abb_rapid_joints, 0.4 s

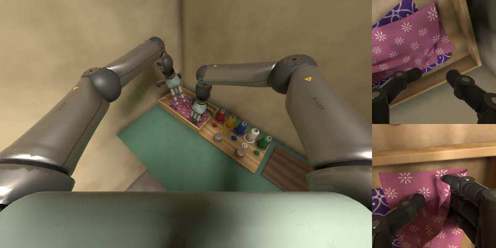R joints 92 12 -116 73 -65 9 14, 592 -80 835, 0 1 -100, -75 66 1, 22, tips 0 -20 145, 23 19 147, 0 19 146, -23 19 146. L joints 83 7 -81 39 -70 -10 -46, 751 59 915, 27 -17 -95, 93 30 21, 30, tips 0 24 145, 23 -103 129, 0 -23 147, -23 -103 129. Torso joints 743. Base. Head 0 56. Camera 125 0 1460, 56 0 -83, 0 -100 0
T_ROB_R: MoveAbsJ [91.7,12.3,-116.1,73.2,-64.9,8.9,13.9], vmax, fine, tool0;
T_ROB_R: g_MoveTo 21.8;
T_ROB_R: Set_thumb [0.0,-20.3,145.1];
T_ROB_R: Set_index [23.0,19.0,146.5];
T_ROB_R: Set_middle [0.0,19.3,146.3];
T_ROB_R: Set_ring [-23.0,19.2,146.4];
T_ROB_L: MoveAbsJ [82.6,6.7,-81.1,38.7,-70.4,-9.9,-45.8], vmax, fine, tool0;
T_ROB_L: g_MoveTo 29.7;
T_ROB_L: Set_thumb [0.0,24.4,145.1];
T_ROB_L: Set_index [23.0,-102.9,129.0];
T_ROB_L: Set_middle [0.0,-23.0,147.1];
T_ROB_L: Set_ring [-23.0,-103.0,128.9];
Set_torso [742.9];
Set_base [0.0,0.0,0.0];
Set_head [0.0,56.0];

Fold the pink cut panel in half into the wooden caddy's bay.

T_ROB_R: MoveAbsJ [91.6,12.4,-116.2,72.9,-64.6,8.6,13.6], vmax, fine, tool0;
T_ROB_R: g_MoveTo 40.5;
T_ROB_R: Set_thumb [0.0,-30.8,145.2];
T_ROB_R: Set_index [23.0,28.7,146.6];
T_ROB_R: Set_middle [0.0,28.9,146.3];
T_ROB_R: Set_ring [-23.0,28.8,146.4];
T_ROB_L: g_MoveTo 30.0;
T_ROB_L: Set_thumb [0.0,24.6,145.0];
T_ROB_L: Set_index [23.0,-102.9,129.2];
T_ROB_L: Set_middle [0.0,-23.1,147.0];
T_ROB_L: Set_ring [-23.0,-103.0,129.0];
Set_base [0.0,0.1,0.0];
